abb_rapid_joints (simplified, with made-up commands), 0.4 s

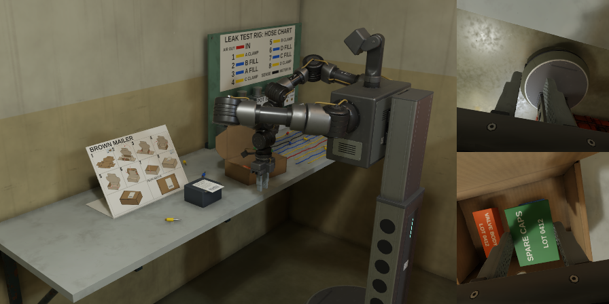R joints 104 -1 -116 87 -66 1 8, 571 -30 931, 24 -4 -97, -17 -99 0, 54. L joints 98 40 -117 136 -70 -11 3, 365 265 880, 0 0 -100, 0 -100 0, 30. Torso joints 735. Base. Camera -714 1820 1721, 59 -73 -34, -77 -63 1
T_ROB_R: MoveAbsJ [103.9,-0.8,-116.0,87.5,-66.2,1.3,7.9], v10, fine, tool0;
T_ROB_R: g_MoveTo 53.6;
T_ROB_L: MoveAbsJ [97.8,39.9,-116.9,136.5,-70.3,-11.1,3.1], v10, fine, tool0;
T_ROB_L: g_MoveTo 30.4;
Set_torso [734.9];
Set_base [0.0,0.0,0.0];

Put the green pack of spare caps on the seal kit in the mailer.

T_ROB_R: MoveAbsJ [101.2,-0.8,-117.2,86.7,-64.9,-1.0,7.4], v60, fine, tool0;
T_ROB_R: g_MoveTo 44.1;
T_ROB_L: MoveAbsJ [97.8,39.8,-116.9,136.4,-70.3,-11.0,3.2], v10, fine, tool0;
